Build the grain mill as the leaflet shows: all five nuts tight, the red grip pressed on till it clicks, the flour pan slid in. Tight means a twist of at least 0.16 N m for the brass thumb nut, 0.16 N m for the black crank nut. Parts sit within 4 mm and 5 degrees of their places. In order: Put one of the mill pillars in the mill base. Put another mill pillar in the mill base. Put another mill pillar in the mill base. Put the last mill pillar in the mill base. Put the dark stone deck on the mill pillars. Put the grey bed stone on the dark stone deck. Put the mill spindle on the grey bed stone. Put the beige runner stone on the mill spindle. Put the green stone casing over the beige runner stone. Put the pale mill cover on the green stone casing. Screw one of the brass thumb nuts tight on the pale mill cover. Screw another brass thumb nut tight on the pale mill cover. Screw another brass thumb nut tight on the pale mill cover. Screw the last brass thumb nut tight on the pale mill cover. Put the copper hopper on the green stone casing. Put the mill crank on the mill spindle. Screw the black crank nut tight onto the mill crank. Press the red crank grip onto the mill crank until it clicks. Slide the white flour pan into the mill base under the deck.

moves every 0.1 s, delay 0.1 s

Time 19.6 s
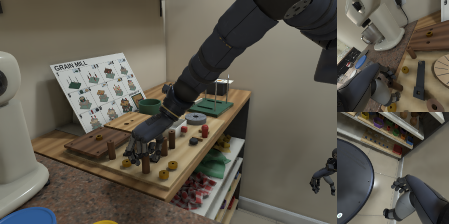C521 R694704498524593471440537571060t515509625i521584626m504585625r488585622l472587609e717577472 L482587393495600498593505535036t515478625i523428626m506428625r490460566l479461560e543487352

Lt500491500i500509500m500508500
Lt500487500i500513500m500512500
Lt500487500i500513500m500512500
Lt500497499i500503499m500501499
Lt501492497i499504498m500503498r500500498l500500498
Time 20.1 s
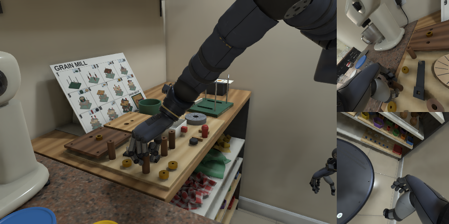C521 R694704498524593471440537571060t515509625i521584626m504585625r488585622l472587609e717577472 L482586393495600498593505535016t515469625i524438626m507437626r490460566l479461560e543487352

Lt502485495i499506497m499506497r500500497
Lt502483494i499507497m499508497l501500497
Lt501485495i499507498r500500497
L500500500i499507498m500508497r500500497l501499497
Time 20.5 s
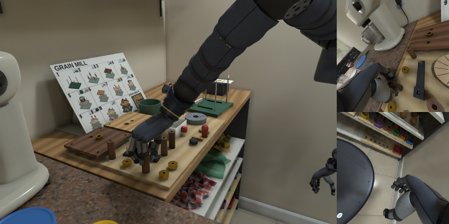C521 R694704498524593471440537571060t515509625i521584626m504585625r488585622l472587609e717577472 L482586393495600498593505535013t515467624i524439625m506437625r490460564l479461558e543487352

hold
Lr500500497l500500498
Ll500500498
Lr500499497l500500498
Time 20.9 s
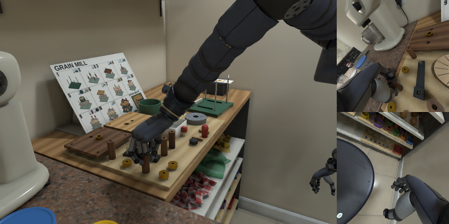C521 R694704498524593471440537571060t515509625i521584626m504585625r488585622l472587609e717577472 L482587393495600498593505535013t515466624i524439625m506437625r490460560l479460554e543487352

hold
L500497500l500499498
L500493500r499499498
L500487500
L500480500
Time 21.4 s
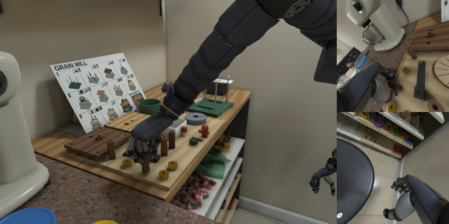C521 R694704498524593471440537571060t515509625i521584626m504585625r488585622l472587609e717577472 L482585393495600498593505535013t515466624i524439625m506437625r490459557l478459552e543486352

L500478500r500498499l500499499
L500480500
L500486501
hold
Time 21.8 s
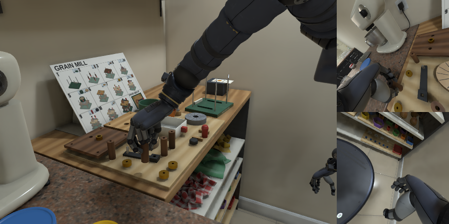C521 R694704498524593471440537571060t515509625i521584626m504585625r488585622l472587609e717577472 L482577393495600498593506535013t515466624i524439625m506437625r490457556l478458551e546481351

L500499500
hold
hold
L501491501500503500500
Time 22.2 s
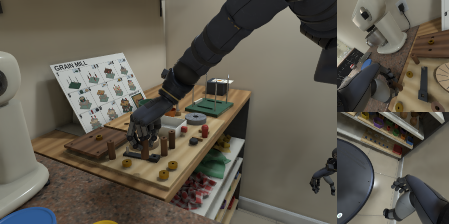C521 R694704498524593471440537571060t515509625i521584626m504585625r488585622l472587609e717577472 L482575393495600498593505535013t515466624i524439625m506437625r490457556l478458550e547480351

L501481504500506500500
L504471514500510500500
L508467525499513500500
L510472537499514500500
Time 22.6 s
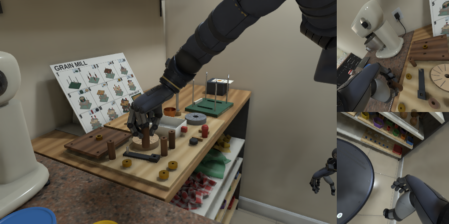C521 R694704498524593472440537571060t515509625i521584626m504585625r488585622l472587609e717577472 L483566397495600498597505524013t515466624i524439625m506437625r490457556l478458550e550476350

L512481546500514500500
L513488550500512500500
L513492550500511500500
L515494550500511500500
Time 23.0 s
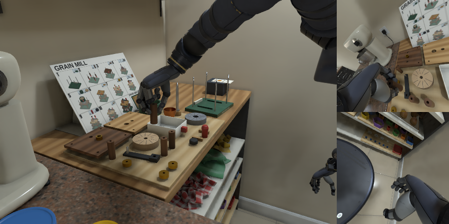C521 R694704498524593471440537571060t515509625i521584626m504585625r488585622l472587609e717577472 L489558417494600499600506505013t515466624i524439625m506437625r490457556l478458550e548477350

L516493550500511500500
L517492550500511500500
L517492550500511500500
L518492549500511500500
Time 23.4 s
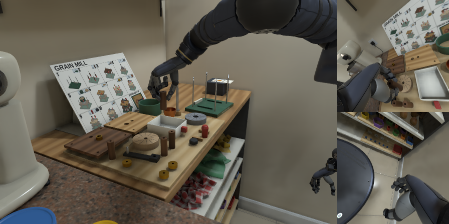C521 R694704498524593471440537571060t515509625i521584626m504585625r488585622l472587609e717577472 L496555439494600499599506489013t515466624i524439625m506437625r490457556l478458550e538492356

L518492549500511500500
L519492549500512500500
L520491548500512500500
L520490548500511500500t500486496
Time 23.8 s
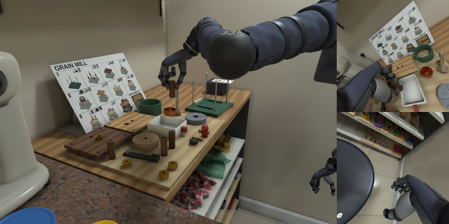C521 R694704498524593472440537571060t515509625i521584626m504585625r488585622l472587609e717577472 L503551460494600500596506471013t515466624i524439625m506437625r490457556l478458550e529515370

L520489548500511500500
L520488548500511500500e490517550
L519487548501511501500
L519485547501511501500
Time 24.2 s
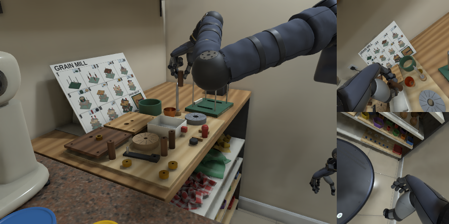C521 R694704498524593471440537571060t515509625i521584626m504585625r488585622l472587609e717577472 L512546481494600501590506456013t515467624i524440625m506437625r490457556l478458550e524527392

L519484546500510500500
L518482546500510500500
L518481546500510500500
L519483546500511500500
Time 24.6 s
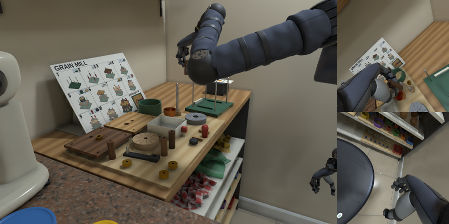C521 R694704498524593471440537571060t515509625i521584626m504585625r488585622l472587609e717577472 L520539501494600502582506443013t515467624i524440625m506437625r490457556l478458550e523529414

L519487546501511501500
L517500542501512501500
L513512535501513500500e507502520
L508518520501510500500e504505505
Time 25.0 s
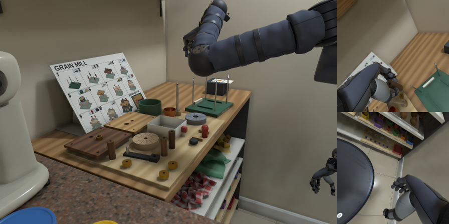C521 R694704498524593471440537571060t515509625i521584626m504585625r488585622l472587609e717577472 L527536521494600502570506429013t515467624i524440625m506437625r490457556l478458550e525527432

L503517507501506500500
L500512500
hold
hold
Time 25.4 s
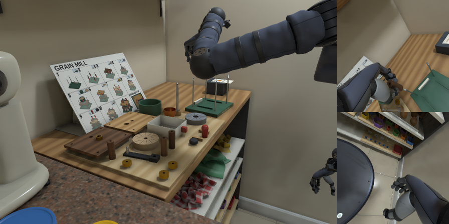C521 R694704498524593471440537571060t515509625i521584626m504585625r488585622l472587609e716576472 L529542524494600503564506424013t515467624i524440625m506437625r490457556l478458550e526529433

hold
L500507501499500500500
L500513502498500500500
L500514502498500499500
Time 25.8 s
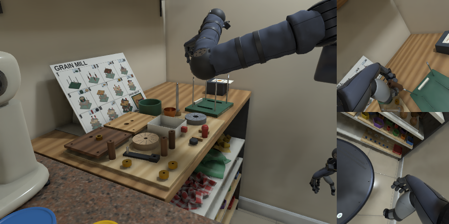C521 R694704498524593471440537571060t515509625i521584626m504585625r488585622l472587609e716576472 L529544524494600502564506424013t515467624i524440625m506437625r490457556l478458550e527529433

L500511501
L501509500
L500508499
L500508499
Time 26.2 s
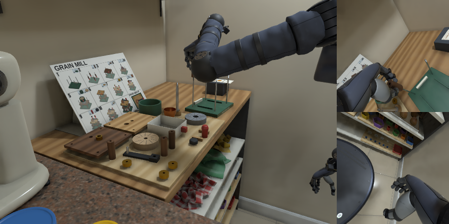C521 R694704498524593471440537571060t515509625i521584626m504585625r488585622l472587609e716576472 L529549525495600501565504424013t515467624i524440625m506437625r490457556l478458550e527532433

L500508500
L500508501t502485495m500509496
L500507500
hold
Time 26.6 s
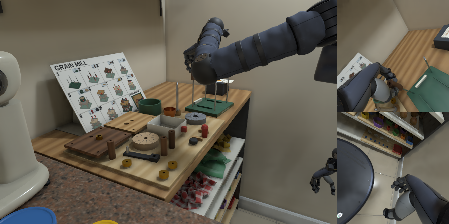C521 R694704498524593471440537571060t515509625i521584626m504585625r488585622l472587609e716576472 L529553525495600501565504424013t515467624i524440625m507437625r490457556l478458550e528533432

hold
L500500500
hold
L500501500
L500506500
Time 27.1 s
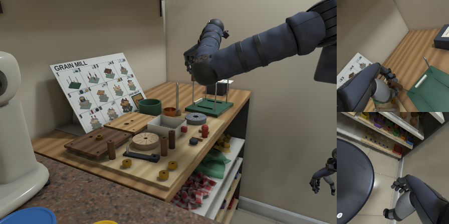C521 R694704498524593471440537571060t515509625i521584626m504585625r488585622l472587609e716576472 L529553525495600501565504424013t515467624i524440625m507438625r490457556l478458550e528534432

L500513500
L499520500501500498500
L499524499503500496500
L499526498507500492500
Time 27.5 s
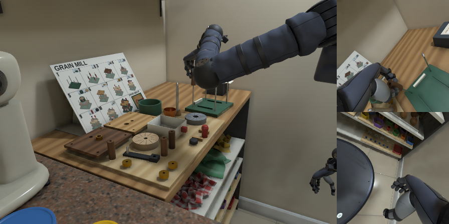C521 R694704498524593471440537571060t515509625i521584626m504585625r488585622l472587609e716576472 L529560525497600502565504424013t515467624i524440625m507438625r490457556l478458550e529536430

L498526498510500489500
L498527498511500488500e503514474
L498526498511500488500
L499528498508500490500
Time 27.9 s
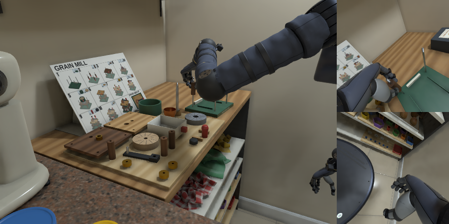C521 R694704498524593472440537571060t515509625i521584626m504585625r488585622l472587609e716576472 L528571525512598516565504424013t515467624i524440625m507438624r490457556l478458550e530543421

L499529499505500493500
L500525499503500497500
L500518499
L500512500
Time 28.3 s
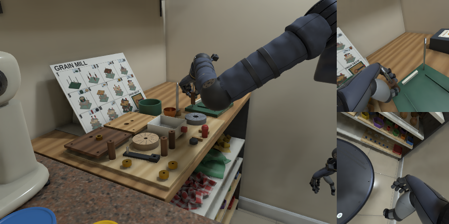C521 R694704498524593471440537571060t515509625i521584626m504585625r488585622l472587609e716576472 L528581525521595523565504424013t515467624i524440625m507438624r490457556l478458550e533548415

L501508500
L501504500
hold
hold
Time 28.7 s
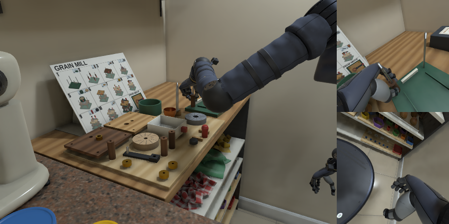C521 R694704498524593471440537571060t515509625i521584626m504585625r488585622l472587609e716576472 L528585525520595523566504425013t515467624i524440625m507438624r490457556l478458550e534549414

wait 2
Lt501489497i499505499m499506498
Lt500496499i500502500m500502500
Lt500501500i500499500m500499500
Lt500502500i500498500m501498500
Lt500503500i500496500m500497500
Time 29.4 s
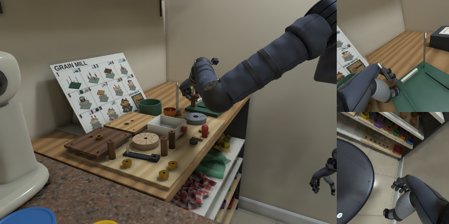C521 R694704498524593471440537571060t515509625i521584626m504585625r488585622l472587609e716576472 L528585525520595523566504425016t515468624i524439625m507436625r490457556l478458550e534549414

Lt500504500i500496500m500496500
Lt500509500i500491500m500491500r500502504l500502504
Lt500508500m500494500r500501504l500501503
Lr500502507l501502506
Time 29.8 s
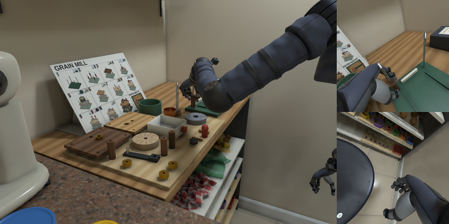C521 R694704498524593471440537571060t515509625i521584626m504585625r488585622l472587609e716576472 L528585525520595523566504425029t515474624i524432625m507429625r490458558l478459552e534550414

Ll501501502
Li500499500r500500504l500500502
Lt500501500r500500502l500500502
Lr500500502
hold
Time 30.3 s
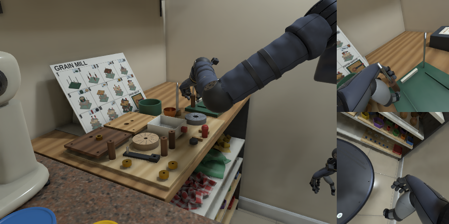C521 R694704498524593471440537571060t515509625i521584626m504585625r488585622l472587609e716576472 L528585525520595523566504425035t515478624i524428625m507428625r490459564l478460557e534550414

Lr500500502l500500502
Lr500501501
L500498500l501500501
L500491500
L500480500
L500466500
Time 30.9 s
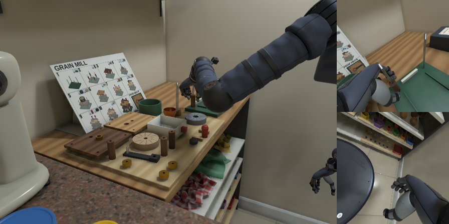C521 R694704498524593471440537571060t515509625i521584626m504585625r488585622l472587609e716576472 L528584524521595523566504425036t515479624i524428625m507428625r490460566l479460559e534549414

L500455500
L500448500
L499448498e487478508
L496452489498503501500
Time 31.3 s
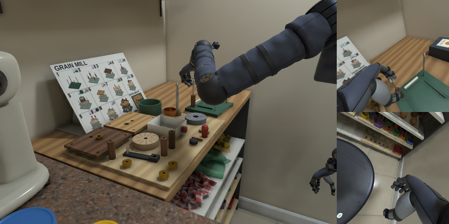C521 R694704498524593471440537571060t515509625i521584626m504585625r488585622l472587609e716576472 L528566525520595523566504425036t515479624i524428625m507428625r490460566l479460559e530543417

L492459478497506503500
L486475465497507504500
L483491454498507503500
L482500449498507503500
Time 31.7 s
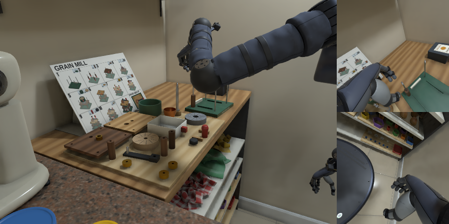C521 R694704498524593471440537571060t515509625i521584626m504585625r488585622l472587609e717577472 L525549515518597519560504420036t515479624i524428625m507428625r490460566l479460559e525534412

L483502449498506503500
L486503449498505503500
L488503449498504503500
L489503448497502503500
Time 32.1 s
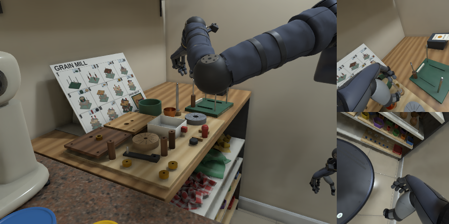C521 R694704498524593471440537571060t515509625i521584626m504585625r488585622l472587609e717577472 L518549496515598515553505416036t515479624i524428625m507428625r490460566l479460559e525527388

L490503447498501503500
L491503447498501503500
L492503448498502503500
L492504448498502503500e529424467
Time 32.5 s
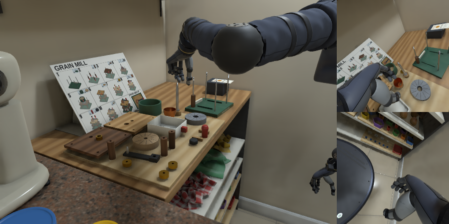C521 R694704498524593471440537571060t515509625i521584626m504585625r488585622l472587609e717577472 L513551473510599512550505414036t515479624i524428625m507428625r490460566l479460559e532507364

L489504448498502503500
L486505449498502503500
L483507449498503504500
L480509450498505504500
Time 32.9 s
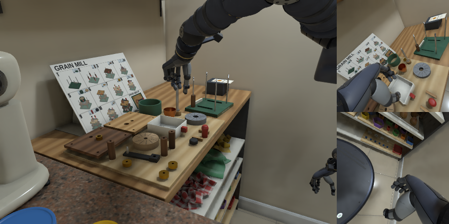C521 R694704498524593471440537571060t515509625i521584626m504585625r488585622l472587609e716576472 L509553447505600508547505412036t515479624i524428625m507428625r490460566l479460559e545479352

L479511452498506503500
L480518455498506503500
L481526459499506503500
L485534469499505502500
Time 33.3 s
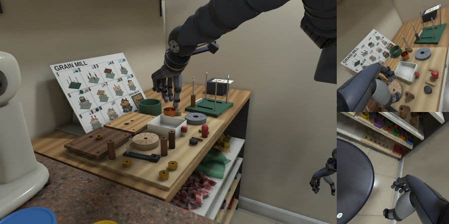C521 R694704498524593471440537571060t515509625i521584626m504585625r488585622l472587609e716576472 L500558426501600506540505409036t515479624i524428625m507428625r490460566l479460559e554478345

L490539480499504502500
L495533490
L498522496
L500511499
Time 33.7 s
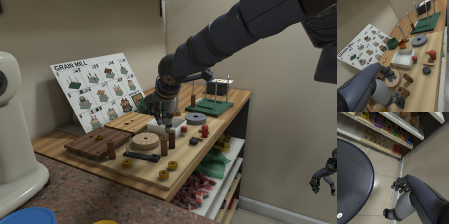C521 R694704498524593471440537571060t515509625i521584626m504585625r488585622l472587609e716576472 L495573416498600506535506407036t515479624i524428625m507428625r490460566l479460559e552486344

hold
L501500500499500500500
L500499500
hold
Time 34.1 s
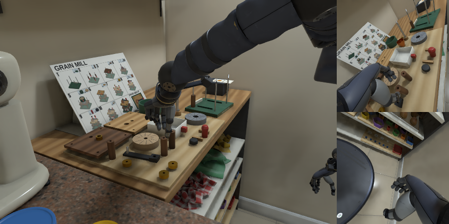C521 R694704498524593471440537571060t515509625i521584626m504585625r488585622l472587609e716576472 L495576416498600505535505407036t515479624i524428625m507428625r490460566l479460559e551487345

L500501500
L500506499
L500512498
L500517498
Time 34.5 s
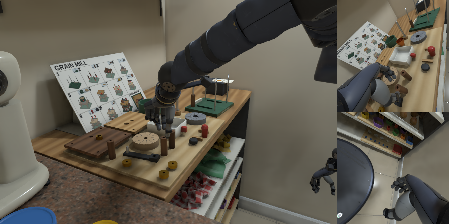C521 R694704498524593471440537571060t515509625i521584626m504585625r488585622l472587609e716576472 L495576416498600505535505406036t515479624i524428625m507428625r490460566l479460559e551488345

L500519499
L499516499
L500513500
L500507500
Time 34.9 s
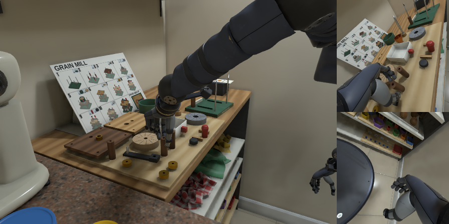C521 R694704498524593471440537571060t515509625i521584626m504585625r488585622l472587609e716576472 L495584415498600505535505406036t515479624i524428625m507428625r490460566l479460559e548491346

L500502500
hold
hold
Lt500492500i500509500m499508500
Lt500488500i500512500m499511500
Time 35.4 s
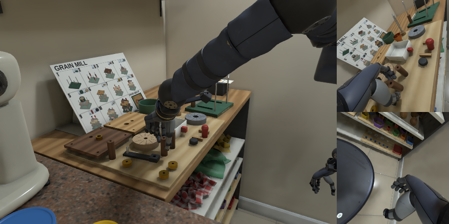C521 R694704498524593471440537571060t515509625i521584626m504585625r488585622l472587609e716576472 L494586415498600505535505406036t515479624i524428625m507428625r490460566l479460559e548492347

Li499513500m500511500
Li499506500m500504500
Lt500501500i499502500m500499500
Lt501494498i499503498m500502499
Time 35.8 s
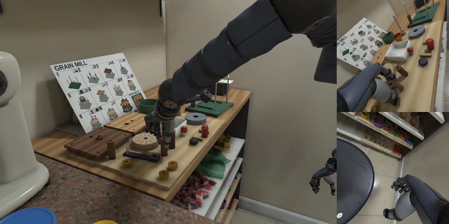C521 R694704498524593471440537571060t515509625i521584626m504585625r488585622l472587609e716576472 L495586415498600505535505406016t515470625i524439626m506438625r490460566l479460559e548492347

Lt501488496i499506498m500506498r500500497l500500498
Lt502483494i499508497m500508497
Lr500500497l501500497
Lt501485495i499508497m499509496r500500497
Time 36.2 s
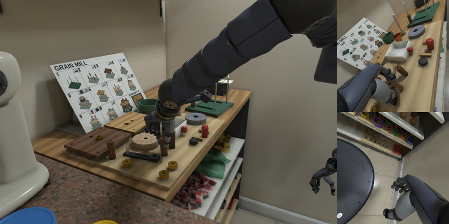C521 R694704498524593471440537571060t515509625i521584626m504585625r488585622l472587609e716576472 L494586415498600505535505406013t515467624i524441625m507438625r490460563l479460557e548492347

Lr500500497l501499498
Lr500500497l500500498
Lm500508497r500500497l500500498
hold
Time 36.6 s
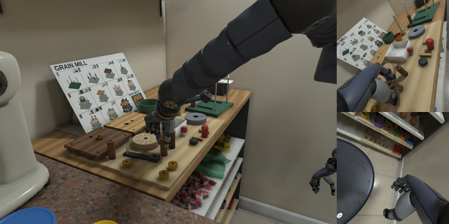C521 R694704498524593471440537571060t515509625i521584626m504585625r488585622l472587609e716576472 L494586415498600505535505406012t515467624i524441625m506438625r490460560l479460555e548492347

L500498500r500499497l500499498
L500493500
L501487500
L501480500r499499499l500499499
